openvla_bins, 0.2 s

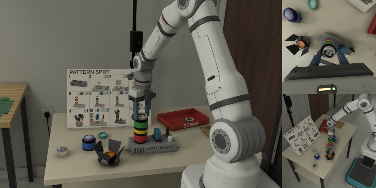R 3 87 1227, -4 94 34, 75 -20 63, 52. Base. Camera 666, 4 -94 -34

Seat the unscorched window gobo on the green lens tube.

128 128 128 128 128 128 97 128 128 128
